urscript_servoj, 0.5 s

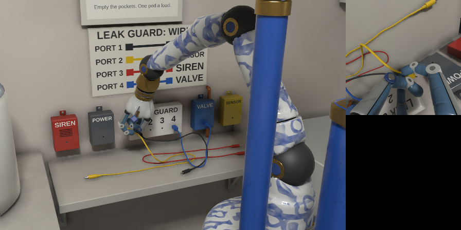R joints -23 24 9 100 -3 37 -3, 525 279 100, 27 20 -94, 76 55 34, 14, tips 0 28 102, 7 -1 130, -9 -1 129. Torso joints 469. Camera -657 500 613, 90 -27 -35, -29 -96 1
servoj([-0.4040, 0.4124, 0.1531, 1.7441, -0.0505, 0.6462, -0.0545])
rq_move(230)
set_thumb([0.000, 0.028, 0.102])
set_index([0.007, -0.001, 0.130])
set_middle([-0.009, -0.001, 0.129])
set_torso([0.469])

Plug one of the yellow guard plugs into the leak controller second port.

servoj([-0.4723, 0.4229, -0.0488, 1.8358, -0.1170, 0.5696, 0.3449])
rq_move(231)
set_index([-0.008, -0.003, 0.119])
set_middle([0.008, -0.001, 0.117])
